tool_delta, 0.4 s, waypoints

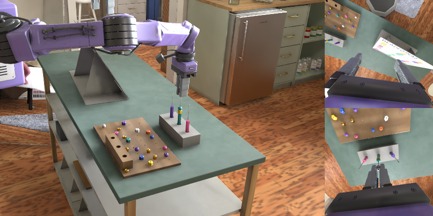R 90 548 1224, 0 100 0, -44 0 90, 11. L -221 319 1485, 0 100 1, -63 0 77, 94. Base. Camera 721, 2 45 89, 100 -4 0

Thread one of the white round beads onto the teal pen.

R499499521500500500498 L500500500500500500500 B500500500
